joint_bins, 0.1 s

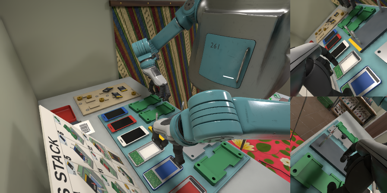R joints 37 37 -41 116 73 -80 -37, 378 -110 92, 0 0 -100, 0 100 0, 35, tips 15 13 111, 16 81 111, 6 43 74. L joints 58 21 -39 67 76 -86 -64, 546 128 100, 0 0 -100, 1 100 0, 40, tips 15 -9 116, 15 -85 117, 6 -43 74. Torso joints 321. Base. Camera 752 323 443, -49 -70 -52, -82 57 0

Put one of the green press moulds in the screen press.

125 127 126 123 125 133 122 93 128 128 128 128 128 128 128 128 128 128 128 128 128 128 128 128 107 128 128 128 128 128 128 128 128 128 128 128 128 128
